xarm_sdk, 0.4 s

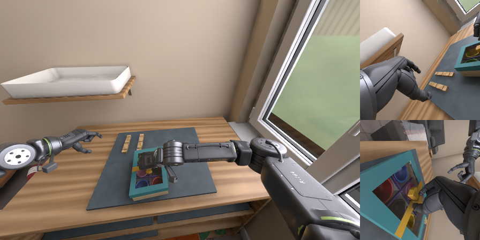R 469 83 86, 53 5 -84, -7 100 2, 8, tips 13 26 104, 14 56 105, 5 38 53, -9 36 47, -18 35 42. L 533 296 183, 41 -24 -88, -71 53 -47, 37, tips 13 -6 105, 13 -72 106, 5 -37 62, -8 -34 56, -18 -33 50. Base. Camera 140 -10 553, 81 -11 -58, -13 -99 0
right.set_servo_cartesian([468.9, 82.8, 86.2, 178.9, 32.3, -176.8])
right.set_gripper_position(86)
right.move_thumb(13.0, 26.0, 104.4)
right.move_index(13.8, 55.9, 105.2)
right.move_middle(5.0, 37.7, 53.2)
right.move_ring(-9.0, 35.7, 47.3)
right.move_little(-18.4, 34.8, 42.5)
left.set_servo_cartesian([533.3, 295.7, 183.2, -151.7, 2.6, -125.2])
left.set_gripper_position(385)
left.move_thumb(12.6, -5.5, 104.6)
left.move_index(12.8, -72.4, 105.6)
left.move_middle(5.1, -37.0, 62.0)
left.move_ring(-8.3, -33.5, 55.6)
left.move_little(-17.8, -32.8, 49.8)
base.move(0.0, 0.0, 0.0)

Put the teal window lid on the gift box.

right.set_servo_cartesian([468.6, 82.9, 80.0, 178.9, 32.4, -176.8])
right.set_gripper_position(0)
right.move_thumb(13.9, 36.7, 101.5)
right.move_index(14.6, 45.1, 102.2)
right.move_middle(5.0, 37.7, 53.1)
right.move_ring(-9.1, 35.9, 47.2)
right.move_little(-18.1, 34.8, 42.4)
left.set_gripper_position(383)
left.move_thumb(12.7, -5.6, 103.7)
left.move_index(12.7, -71.9, 105.5)
left.move_middle(5.2, -37.0, 62.1)
left.move_ring(-8.4, -33.7, 55.2)
left.move_little(-18.4, -33.6, 49.3)
